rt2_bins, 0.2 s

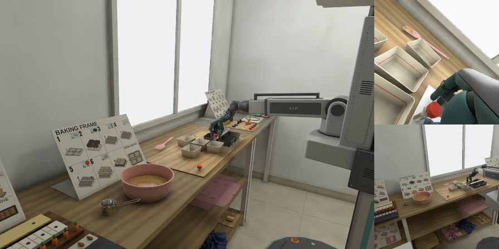R 704 93 92, -1 -1 -100, 97 23 -1, 32, tips 15 24 122, 24 71 123, 6 72 123, -9 31 77, -18 32 68. Base. Camera -222 1418 570, 64 -72 -25, -74 -67 4

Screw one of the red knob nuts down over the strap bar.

0 128 128 128 128 127 207 166 128 128 128 128 128 128 128 128 128 128 128 128 128 129 129 128 128 128
